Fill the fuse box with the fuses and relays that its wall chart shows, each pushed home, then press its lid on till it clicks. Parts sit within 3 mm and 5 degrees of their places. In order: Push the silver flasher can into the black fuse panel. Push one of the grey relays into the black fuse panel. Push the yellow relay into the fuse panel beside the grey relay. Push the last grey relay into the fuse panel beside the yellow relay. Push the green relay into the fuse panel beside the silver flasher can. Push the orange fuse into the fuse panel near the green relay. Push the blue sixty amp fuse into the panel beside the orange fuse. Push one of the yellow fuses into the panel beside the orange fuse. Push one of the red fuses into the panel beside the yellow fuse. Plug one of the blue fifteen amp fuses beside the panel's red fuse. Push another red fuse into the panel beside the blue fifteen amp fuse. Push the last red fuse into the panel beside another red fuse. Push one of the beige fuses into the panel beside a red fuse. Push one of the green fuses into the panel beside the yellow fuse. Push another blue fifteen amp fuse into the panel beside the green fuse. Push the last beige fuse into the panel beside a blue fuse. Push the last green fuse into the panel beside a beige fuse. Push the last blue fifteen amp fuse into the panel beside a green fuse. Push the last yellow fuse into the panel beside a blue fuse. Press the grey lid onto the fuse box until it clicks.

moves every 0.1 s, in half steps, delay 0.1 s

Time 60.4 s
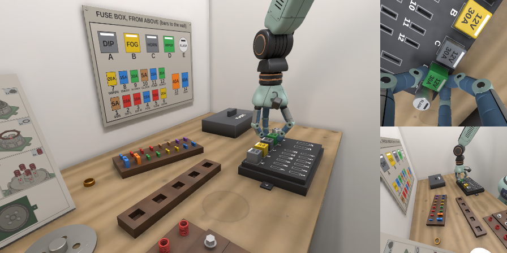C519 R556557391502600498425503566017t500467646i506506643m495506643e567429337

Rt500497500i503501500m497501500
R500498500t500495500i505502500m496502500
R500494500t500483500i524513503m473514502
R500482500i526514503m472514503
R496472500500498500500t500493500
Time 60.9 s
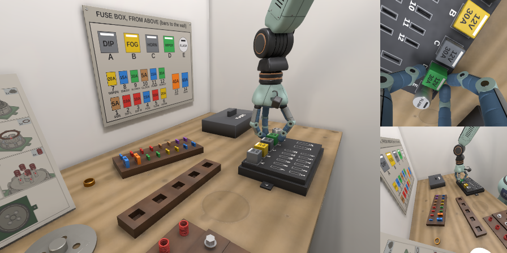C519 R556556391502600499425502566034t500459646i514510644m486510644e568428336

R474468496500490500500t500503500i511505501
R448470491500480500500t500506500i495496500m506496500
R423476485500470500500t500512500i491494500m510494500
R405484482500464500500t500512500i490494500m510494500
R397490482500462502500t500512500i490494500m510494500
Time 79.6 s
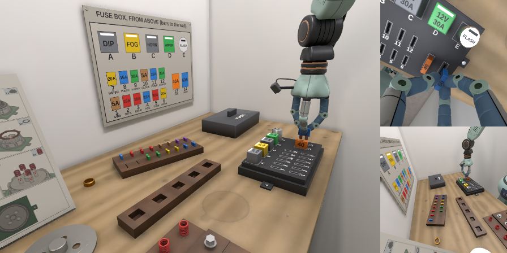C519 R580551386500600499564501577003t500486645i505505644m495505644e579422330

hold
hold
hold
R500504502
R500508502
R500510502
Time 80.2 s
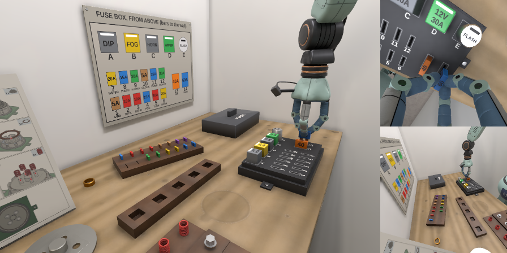C519 R580553386500600499564501577003t500486645i505505644m495505644e579423332

R500512500
R500512500
R500514500t500523486
R502516500
R502516500
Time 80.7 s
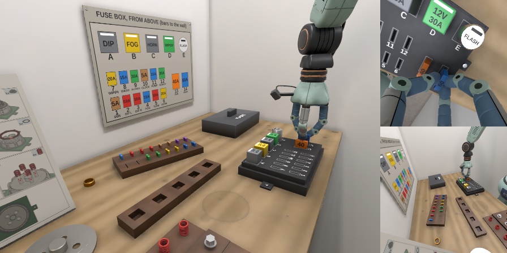C519 R580556386499600500564501577003t500487645i505505644m495505644e578424334

R500518500
R500522500
hold
R502514500
R502514500500500498500
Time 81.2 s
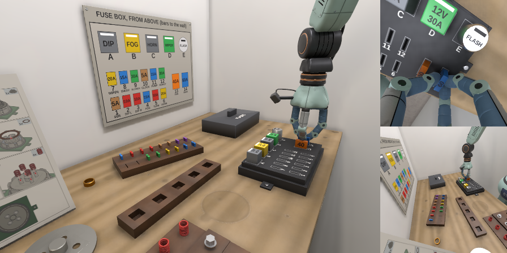C519 R580558386499600500564501577003t500487645i505505644m495505644e578425335

hold
hold
R502508500t500518490i480487484m519487485
R502502500t500506497i493495496m507495496
R502500500t500499500i501500500m499500500
R502500500t500497500i502501500m498501500
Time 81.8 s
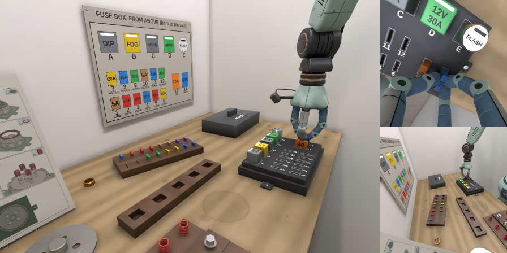C519 R580557386500600500564500577004t500486645i505505644m495505644e578425335

R500498500t500497500i503502500m497502500
R500494500
R500482500
R496472500500496500500t500501500i504502500m496502500
R480466501500482500500t500500501i506502501m494502501
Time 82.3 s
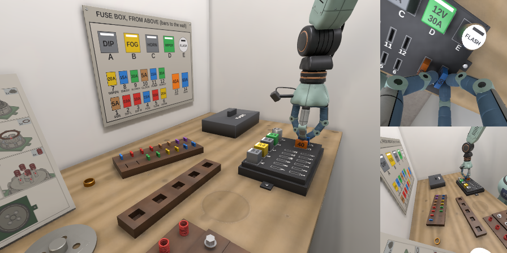C519 R581556386500600500564500577011t500482645i509508645m491508644e578424334

R460466502500466500500t500500501m495501502
R444474503500450500500i504500502m496500502
R432482504500440500500m498500501
R426486504500436500500i502500501
R424490504498434500500
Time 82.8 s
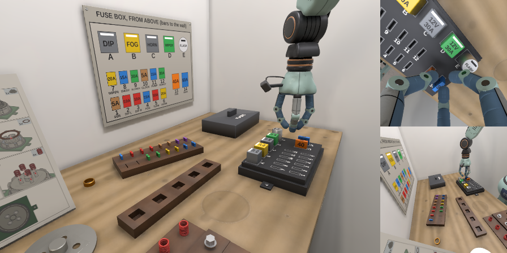C519 R569548387500600500534500594019t500482646i515509646m485509646e575421328

R424492504498434502500m499500500
R424496504500434502500
R424496504500434502500
R424498504500434500500
R426500504500434500500t500499500
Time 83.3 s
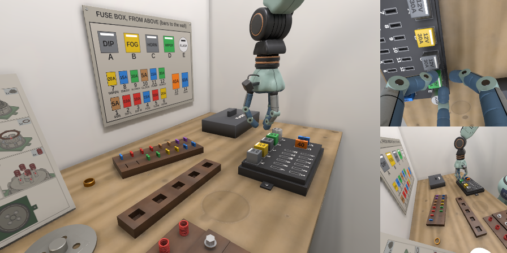C519 R546546388500600500466500594020t500482646i516509647m484509646e566424328

R426500502500434502500
R426500502500436502500
R424502504500436502500
R424504504500434500500
R426506504500434500500
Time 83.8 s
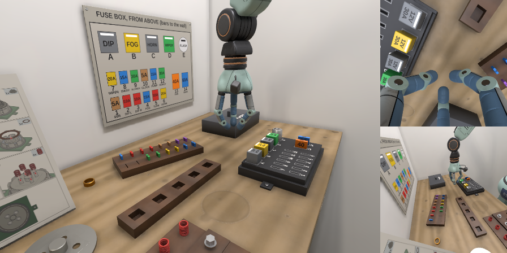C519 R526546389500600500418500557021t500481646i516509647m484509646e558429331

R424506502500434502500
R424506504500434502500
R426510504500434500500
R426512504500436500500
R428514502500436502500
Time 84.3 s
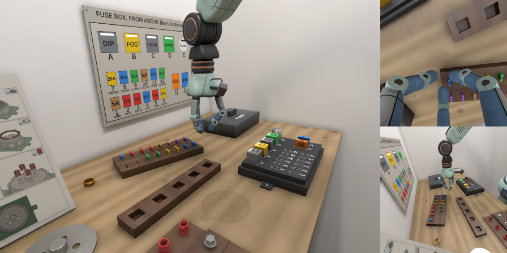C519 R507548389501600500400501504021t500481646i516509647m484509646e550435333

R430516502500440502500
R440520502500448502500
R452524503500458502500
R470524500500472500500
R486522499502486500500
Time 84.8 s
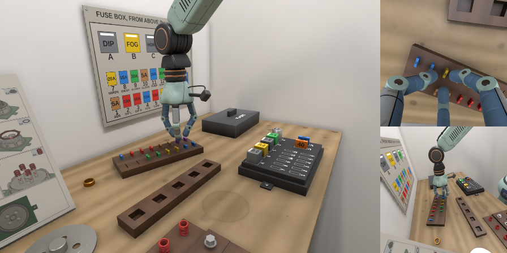C519 R489553390500600499413500452021t500481646i516509647m484509646e539446337

R494514500
R500506500
hold
hold
R500508500
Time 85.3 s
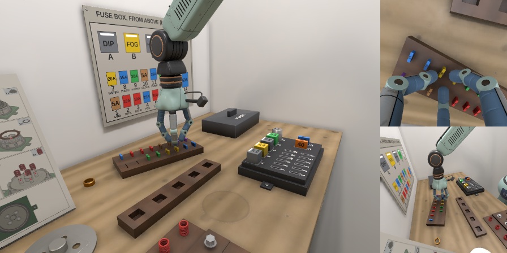C519 R488556390500600500414500448021t500481646i516509647m484509646e539446337

R498518502498502500500
R498522502
R500522500500502500500
R502518498
R500514500
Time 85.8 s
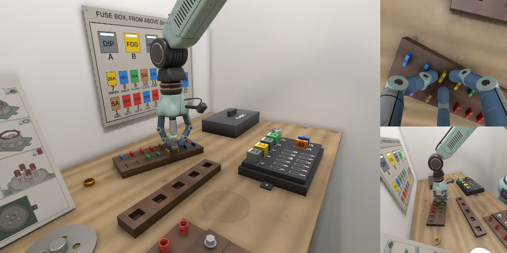C519 R488561390500600499414500450021t500481646i516509647m484509646e537449339

hold
R500502500
Rt500505500i495497500m504498500
hold
Rt500505500i495497500
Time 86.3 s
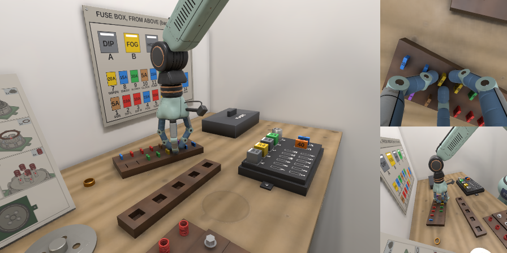C519 R488562390500600499414500450015t500485646i513507647m486508646e537449339

Rt500505500i495497499m504498500
Rt500504500i495497499m504498500
Rt500499500i495497500m504498500
Rt500502498i497498498m503498498
Rt500507497i494496496m506496496
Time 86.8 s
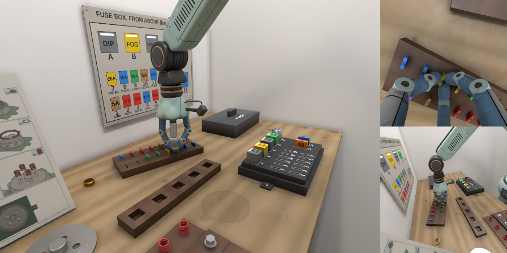C519 R488562390500600499414500450007t500486647i508505647m491506647e537449339

Rt500511495i492494494m508494494
Rm506495496
Ri494493495m505494496
hold
hold
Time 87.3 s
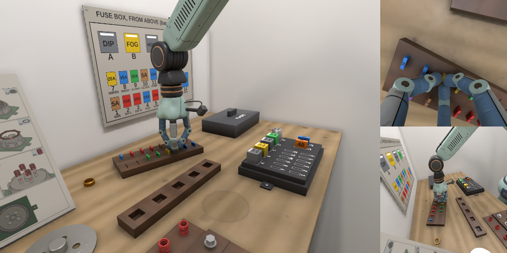C519 R488562390500600499414500450003t500489646i506505645m493505645e537449339

R500486500
R504470498500504500500i495492496
R520460495500518500500
R537458490500534500500m504494497
R553460487500550500500
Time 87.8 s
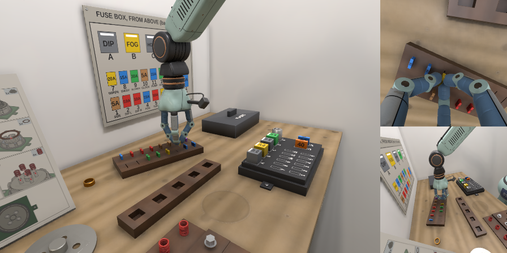C519 R492554389500600500408500461003t500488646i506505645m493505645e541443336

R563468486500560500500
R567476484500564500500
R571480482498566500500
R569482482498566500500i496492496m503494497
R569486484500566498500
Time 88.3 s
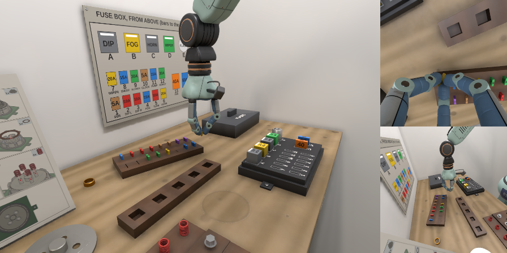C519 R508548385499600500401499514003t500488646i506505645m492505645e550433331

R569488484500566498500
R569490484498566498500
R569492484498566500500
R569494482500564500500t500510495i497491496m502494498
R569496482500566498500
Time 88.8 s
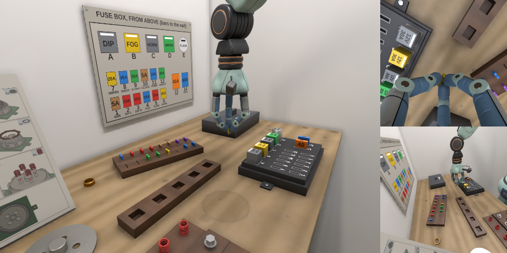C519 R527545381499600500428500569003t500488646i506504645m492505645e560425326

R569498482498566498500
R569498484500566500500
R571500484500566500500
R571502482500566498500
R569506482498566498500
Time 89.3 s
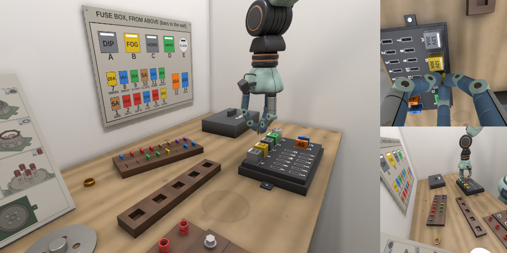C519 R546545376499600500482500598003t500488646i506504645m492505645e568420320

R569508482498566500500
R569510482500566500500
R567516482500564498500
R565520484500560498500
R557526487500552498500
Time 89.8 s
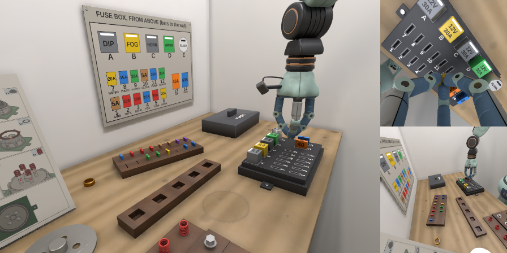C519 R565548371499600500542501591003t500488646i506504645m492505645e574417318

R545532489500542498500
R524532493500524498500
R510528497500510500500
R502516498
hold
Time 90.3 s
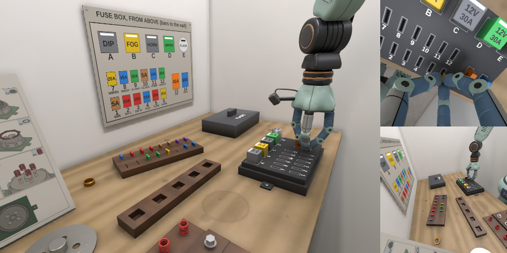C519 R573555369500600500564500576003t500488646i506504645m492505645e575419323

R500500500
Rt500511494i497492497m501493498
Rt500516491i494490495m505491496
R500504502500502500500t500523486i485484486m515485488
R500508502t500528480i477480478m522482480
R500510502t500528480
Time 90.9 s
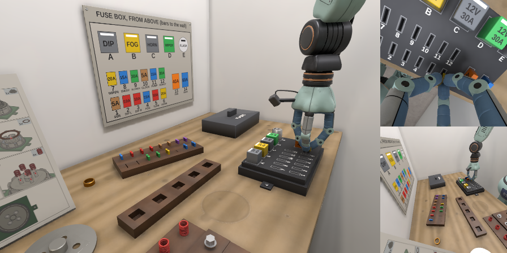C519 R573556369500600500565500576002t500489646i506504645m493504645e575419324

R500510500m520482481
R500512500t500526482i479480479m520482482
R502518500
R502522500
R500526500
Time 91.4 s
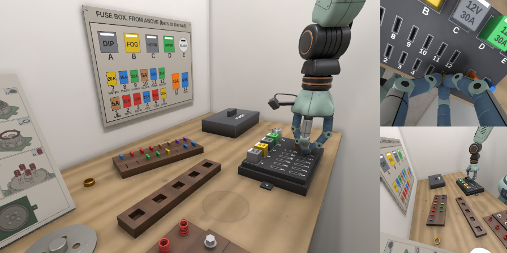C519 R573558369500600500565500576000t500489645i505504644m494504644e575420326

R500520500
Rt500524486i474484477m525485478
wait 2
R502510502t500518490i480486484m519487485
R502502502t500506497i493495495m507495495
R500500500t500499500i501500500m499500500
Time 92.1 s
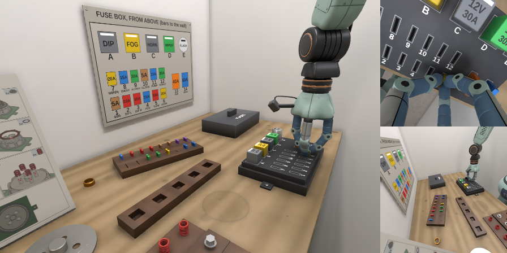C519 R573559369500600500565501576000t500490645i504505644m494505644e575421327

R500500500t500497499i502502500m498502500
R500498500t500496500i504502500m496502500
R500494500
R500484500i502501500m498501500
R496472502500498500500i505502501m497501501
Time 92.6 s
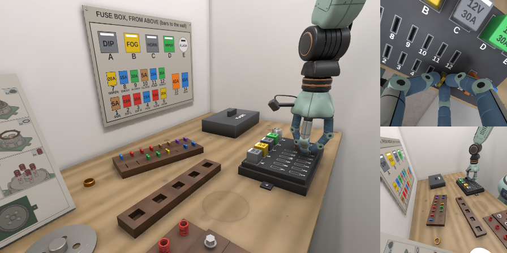C519 R573558369500600500565500576009t500485645i508507645m490507644e575420326

R480462505500484500500t500498501i506502501m496501502
R457460510500468500500m495501502
R437466514500452498500t500498501i504501501
R423476520500440500500
R417484521498436500500t500499500m499501500
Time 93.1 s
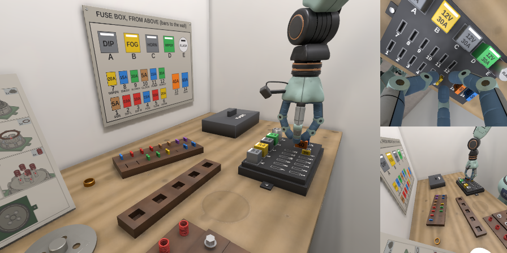C519 R562549372501600500542500591019t500483646i515509646m485508646e573418319

R415490519498434500500t500499500
R415492519500434502500
R415496519500434502500
R415498519500434502500
R415500519500434502500
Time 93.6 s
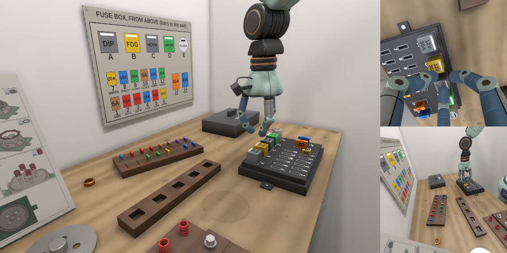C519 R542546377501600500487500599020t500482646i516509646m485509646e566421322

R417500519500434502500
R415502519500434502500
R415504519500434502500
R417504519500434500500
R417504519500434500500
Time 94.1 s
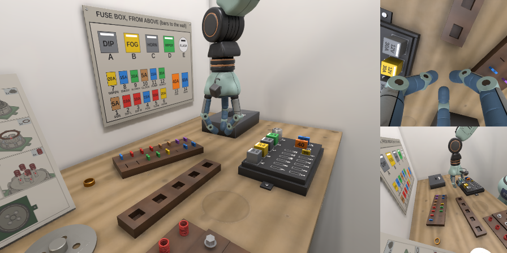C519 R516547382500600499426501567020t500482646i516509646m484509646e554430329

R417506519500436502500
R415508519500434502500
R417510519500434502500
R415512519500434502500
R415512519502434502500
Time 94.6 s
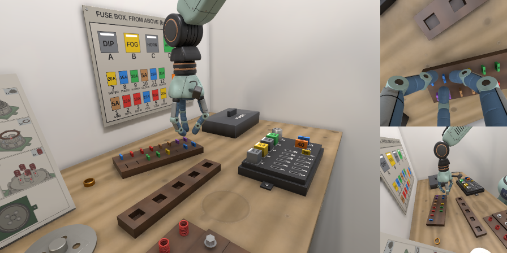C519 R493548388501600499401501512020t500482646i516509646m484509646e542441335

R417514519502436502500
R421516517500438502500
R433518516500446500500
R445518513502458500500
R463520508502472502500
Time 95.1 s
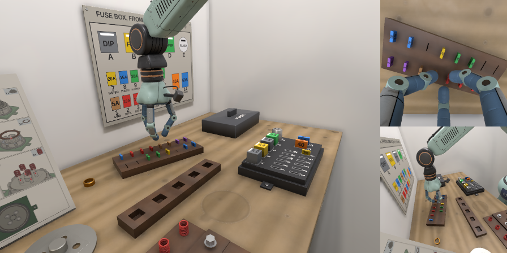C519 R474552392501600499408500461020t500482646i516509646m484509646e532455339

R480520505500484502500
R492512502
hold
hold
hold
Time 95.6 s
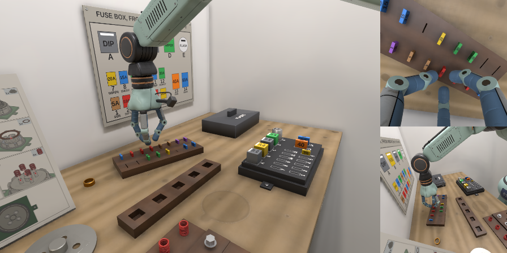C519 R469556393500600499415500448020t500482646i516509646m484509646e529461340

R500510500
R500518500
R500522500
R500522500
R500518500
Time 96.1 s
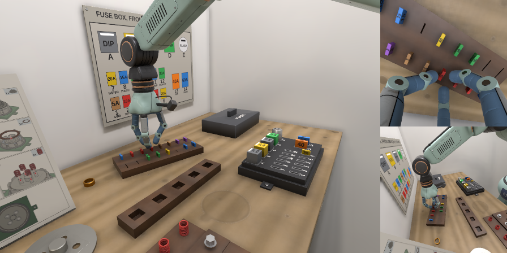C519 R469559393500600499414500448020t500482646i516509646m484509646e528462341

R500514500
hold
hold
Rt500504500i496498500m503498500
hold
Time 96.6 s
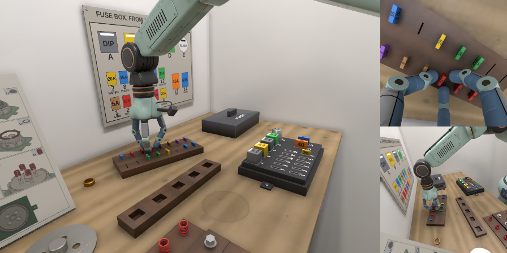C519 R469562393500600499414500448020t500482646i516509646m484509646e528464341

Rt500504500i496497500m504498500
Rt500504500i496497500m504498500
Rt500504500i496497500m504498500
Rt500504500i496497500m504497500
Rt500501499i499499499m501499499
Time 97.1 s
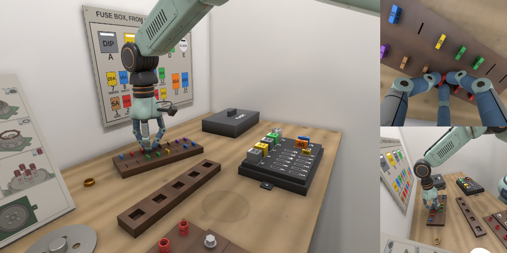C519 R469562393500600499414500448009t500487647i511506647m489507647e528464341

Rt500504498i495497497m504497497
Rt500507496i491495494m508494494
Rt500509495i491494494m509494494
Ri494494496m506495496
Rt500509496
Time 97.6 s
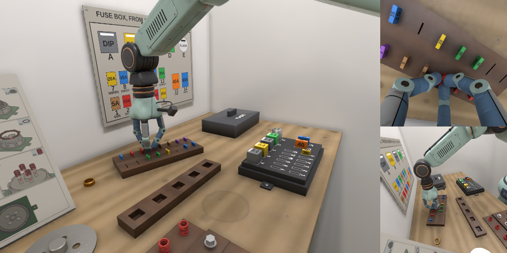C519 R469562393500600499414500448003t500488646i506505645m493505644e528464341

Ri495494497m505494497
hold
hold
R500486500t500509495i496493496
R504472498500504500500
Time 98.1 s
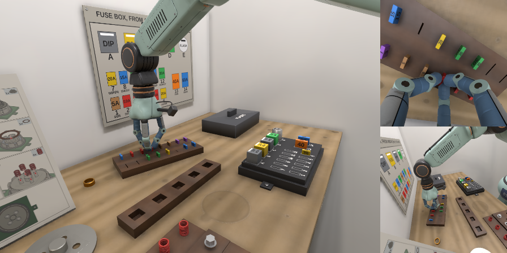C519 R469562393500600499414500448003t500488646i506505645m493505645e528463341

R522460493500518500500
R545456489500534500500
R563460484500550500500
R575466478500560500500
R581474477500564500500i497492497m504494497
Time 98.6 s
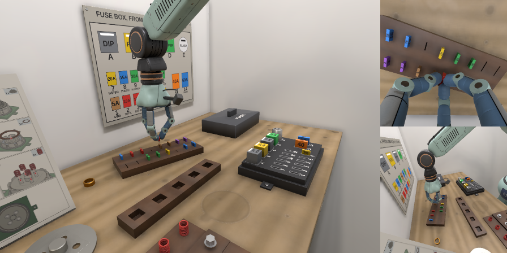C519 R477552391500600500405500470003t500488646i506505645m493505645e534451338

R581480477498566498500
R583482479498568498500
R583486479500568498500
R583488477500566500500
R581490477498566500500t500510495m503494498
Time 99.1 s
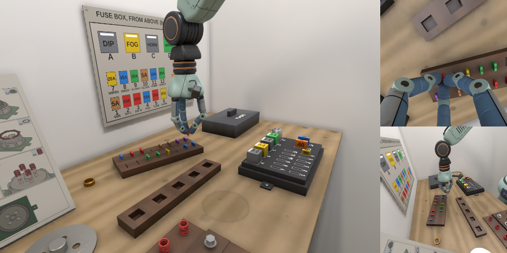C519 R500547385500600500405500531003t500488646i507504645m493505645e547435331

R581492477498566498500
R581494479498566498500
R583496477500566498500
R583496477500566498500
R581498477500566500500
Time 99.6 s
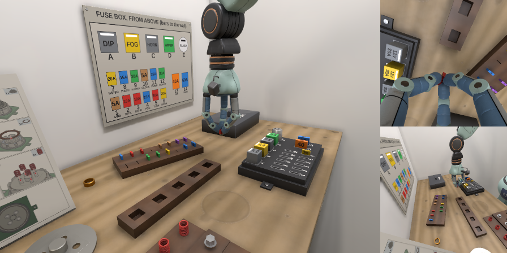C519 R524545378500600500447500585003t500488646i507504645m493504645e561423323

R581500477498566500500i498493497m502494497
R581504477498566498500
R581506479500566498500
R583508477500566498500
R583510477500566498500
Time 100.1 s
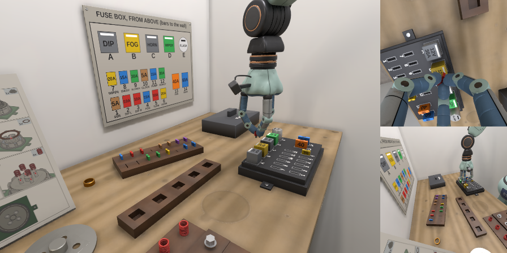C519 R547545371500600500507500600003t500488646i507504645m493504645e570418317

R581514477500564498500
R575520478500560500500
R565528482500552500500
R553532487500542498500
R531532492500524498500
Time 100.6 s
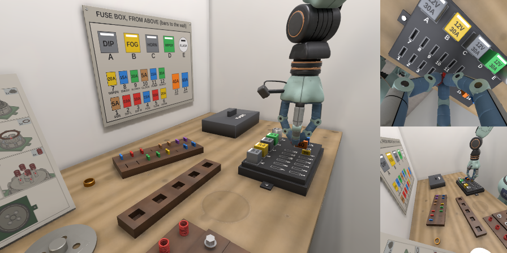C519 R565550366499600500555500584003t500488646i507504645m493504645e574417317

R512526497500510498500
R504514498
hold
R500500500500500500500
hold
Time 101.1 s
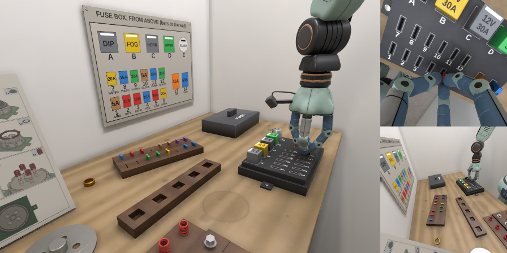C519 R569555365500600500564500576003t500488646i507504645m493504645e574418321

R500502500t500516491i495491495m505491496
R500504500500502500500t500523486i485485487m514486488
R500506500t500528480i478481480m522482481
R500510500500502500500t500528480
R502512500
R502514500t500526482m520482482
